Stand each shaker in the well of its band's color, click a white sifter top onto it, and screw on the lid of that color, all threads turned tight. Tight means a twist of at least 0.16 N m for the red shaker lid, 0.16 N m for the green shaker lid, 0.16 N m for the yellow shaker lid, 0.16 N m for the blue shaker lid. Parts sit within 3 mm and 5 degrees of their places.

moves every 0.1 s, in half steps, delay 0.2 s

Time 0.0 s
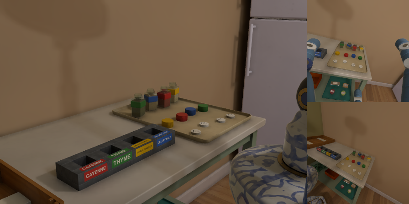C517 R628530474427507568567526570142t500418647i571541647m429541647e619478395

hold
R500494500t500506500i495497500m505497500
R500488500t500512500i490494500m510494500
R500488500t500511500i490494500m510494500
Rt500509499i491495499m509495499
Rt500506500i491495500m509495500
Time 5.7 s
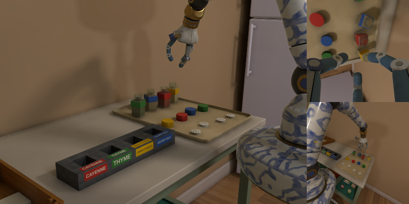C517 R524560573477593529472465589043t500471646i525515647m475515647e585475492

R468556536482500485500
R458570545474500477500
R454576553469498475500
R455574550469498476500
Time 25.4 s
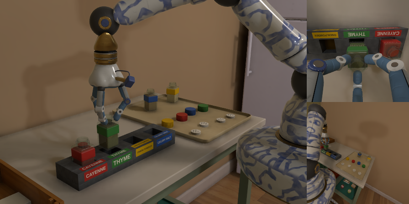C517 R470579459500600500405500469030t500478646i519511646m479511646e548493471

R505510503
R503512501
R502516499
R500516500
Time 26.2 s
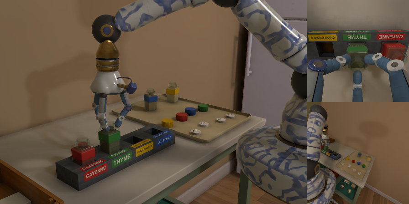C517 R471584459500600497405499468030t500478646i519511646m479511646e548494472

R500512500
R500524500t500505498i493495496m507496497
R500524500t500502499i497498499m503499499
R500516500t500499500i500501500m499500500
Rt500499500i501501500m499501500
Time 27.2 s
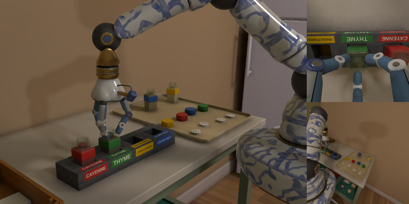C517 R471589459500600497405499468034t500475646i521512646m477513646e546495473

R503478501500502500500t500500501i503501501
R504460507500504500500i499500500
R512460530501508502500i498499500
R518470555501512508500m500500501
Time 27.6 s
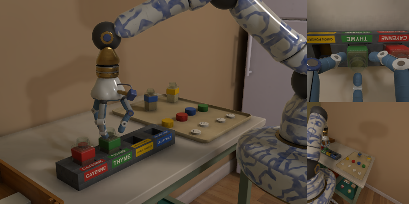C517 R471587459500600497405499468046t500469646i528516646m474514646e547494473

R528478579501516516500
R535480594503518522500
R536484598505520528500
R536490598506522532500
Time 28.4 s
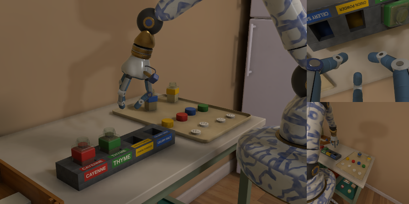C517 R482577492471596505404471492043t500471647i526515646m474514647e571477479

R535496600503528510500
R533498601501528504500
R532498599498528501500
R533496601498530501500
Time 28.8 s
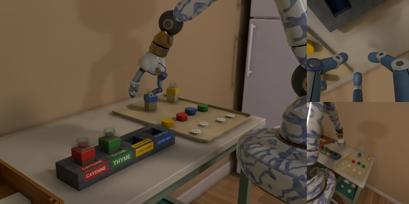C517 R489576511461591514409460508043t500471647i526515646m475514647e579474481

R533498601499530503500
R534498598499528503500
R534498598499528503500
R532500599499528503500
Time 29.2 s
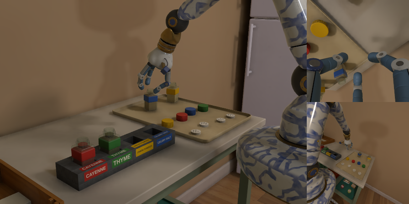C517 R497576536464591522414459531043t500471647i526515646m475514647e579475487

R530500599497528499500
R533500601494526496500
R533500601491526490500
R534500603485526486500
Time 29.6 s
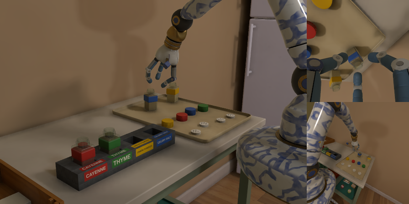C517 R505576558469591527423459549043t500471647i526515646m475514647e578478494

R530502599480526483500
R531504601480524483500
R531506601480522485500
R530510599483522487500
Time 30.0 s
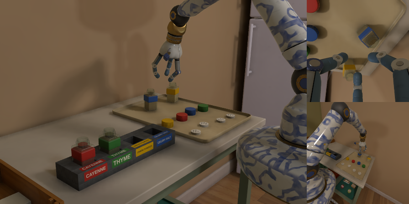C517 R511576577480596522430471565043t500471647i526515646m475514647e572488507

R528516592486520490500
R523522577492516494500
R516530548
R505530522500504500500
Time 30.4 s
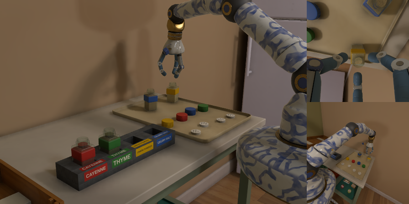C517 R519578599494599509440489579043t500471647i526515646m475514647e566510527

R500518506
R499506503
hold
hold
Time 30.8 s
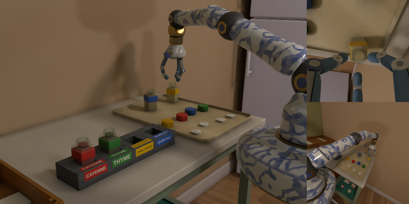C517 R522584607496600506445493583043t500471647i526515646m475514647e566522533

hold
R498500501
R497512503
R493524504503500501500
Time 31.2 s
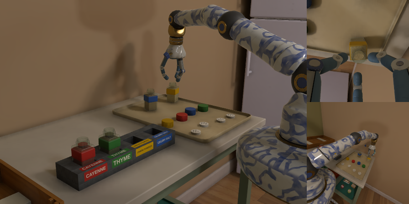C517 R522585607496600507445492583043t500471647i526515646m475514647e566521533

R495528504
R499528503500500500500t500503500i498499500m503499500
R501522502t500505500i496498500m505497500
R500514500t500505500i496498500m505497500
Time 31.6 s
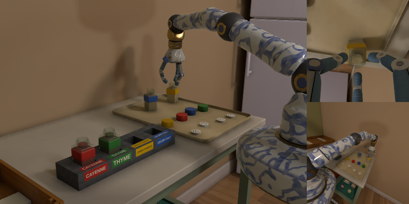C517 R521590608496600507445491583043t500471647i526515646m475514647e565522533

Rt500499500i496498500m505497500
Rt500498500i496498500m503499500
Ri496498500m501500499
Rt500503500i497498499m505497498
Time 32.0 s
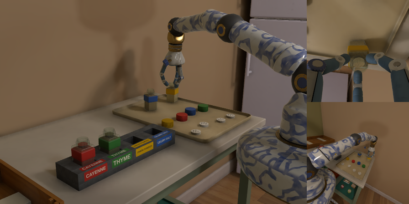C517 R521592608496600507445492583034t500475646i522513647m479512647e565524534

Rt500507498i493496497m510495496
Rt500510497i489494495m513493494
R500496500
R498488501
R498476501t500506498i491495496m510497497
R500468500t500504498i492496496m508499497
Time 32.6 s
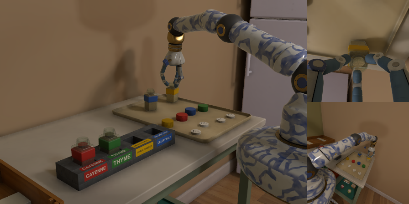C517 R521592608496600507445492583030t500477646i521512647m481509646e565524534

R502474499
Ri490495495m509498496
Rt500505498i488494495m510498496
Rt500506498m511497496
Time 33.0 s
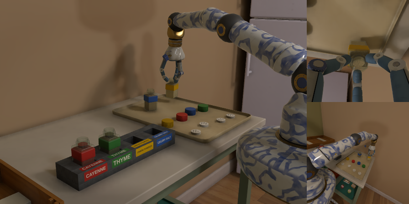C517 R521587608496600507445492583030t500478646i522512646m481510646e565524534

R499496496m511498496
R496484482500498500500
R494470462500494500500
R491464434499486498500
R487466408499478498500
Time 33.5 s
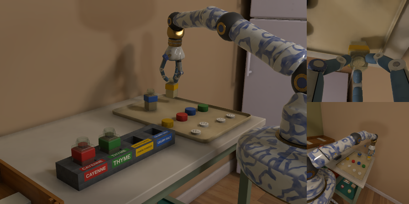C517 R520586608496600507445492583030t500478646i522512646m481510646e565521533

R484472394499474498500
R487478391499472496500
R489482390499468496500
R487482389499466496500i488495495m512498496
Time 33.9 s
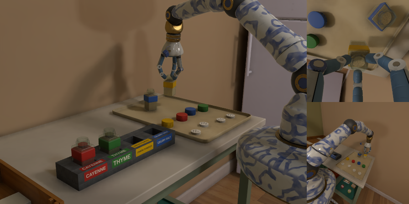C517 R517579589496600507433492574030t500478646i522512646m481510646e567500519

R487484389496466495500
R487486389496466495500
R485488389497464497500
R483488390497462497500
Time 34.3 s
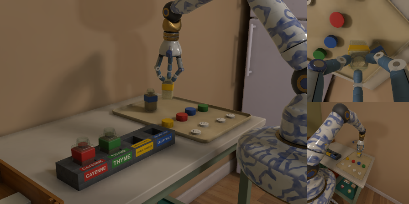C517 R514575564497600506416494555030t500478646i522512646m482511646e570487505

R481490390498462494500
R481490390498462494500
R479490389497464497500
R475492390497464497500
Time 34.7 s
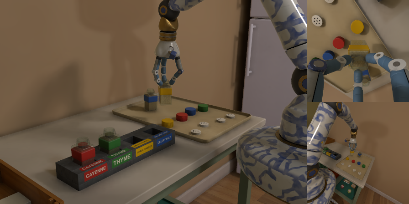C517 R510573540498600505404497529030t500478646i522512646m482511646e574480493

R471494392497464497500
R469494392497464497500
R468494395497466499500
R462498397497468499500
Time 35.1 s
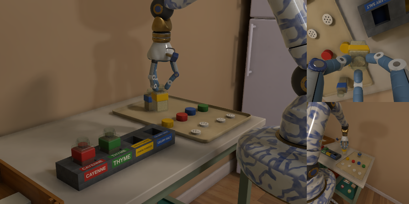C517 R505572516499600503400499501030t500478646i522512646m482511646e575477486

R456502397497468499500t501504498i487496495m511498496
R449504401497470499500
R446512412497474499500
R446520425498480501500
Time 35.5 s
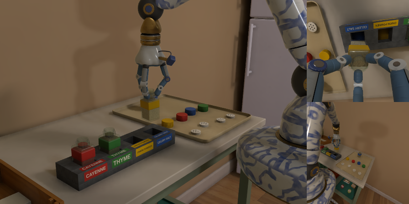C517 R497571493500600502403500476030t500478646i522512646m482511646e572477481

R462530454498486501500
R483532480498492501500t501504499
R497520497t501504499
R500506500t501504499
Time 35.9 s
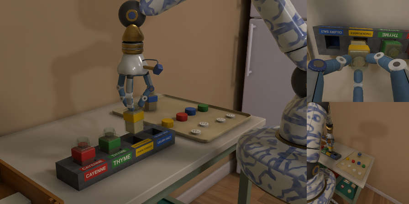C517 R486576477501600501408501461030t500478645i522513646m482511646e562483479

R501500502t501504498i487496495
Rt501504498
Rt501504498
Rt501504498
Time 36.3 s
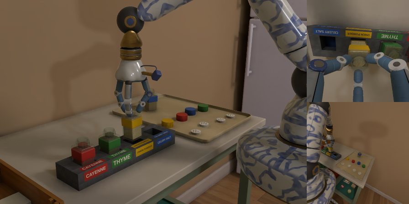C517 R485579476500600500408500460030t500478646i522513646m482511646e560484479

R503500501499502503500
R505502503496504506500t501504499
R506504504496504508500t501504499
R505508503t501504499
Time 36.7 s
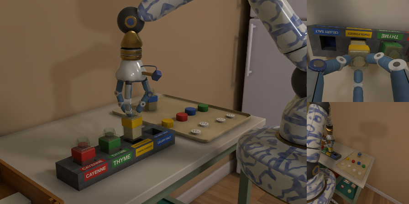C517 R485579477500600500408500460030t500478645i522513646m482511647e561483479

R502512499t501504498
R499518498t501504498
R500514500t501504498
Rt501503499i487496495
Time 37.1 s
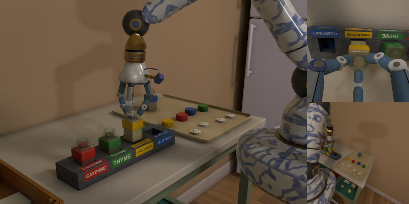C517 R486581477496600498408496462030t500479646i522513646m482511647e562483480

Rt501503499
Rt501503499
Rt501504498
R500506500t501504498
